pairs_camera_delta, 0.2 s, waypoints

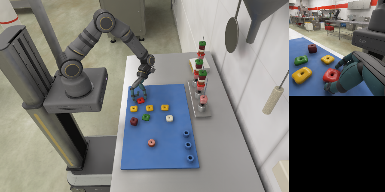R -23 16 1069, 29 95 6, -93 30 -21, 29, tips 13 11 105, 13 67 105, 5 37 62. Base. Camera 794, -7 -70 -71

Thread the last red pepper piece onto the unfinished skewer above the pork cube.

position x=+1 y=+3 z=+1 rotation rx=+0.1 ry=+0.0 rz=-0.1 grip=-1 thumb thumb_x=+0 thumb_y=+1 thumb_z=+0 index index_x=+0 index_y=-1 index_z=+0 middle middle_x=+0 middle_y=+0 middle_z=+0 | base forward=+0 left=+0 turn_left=+0.0
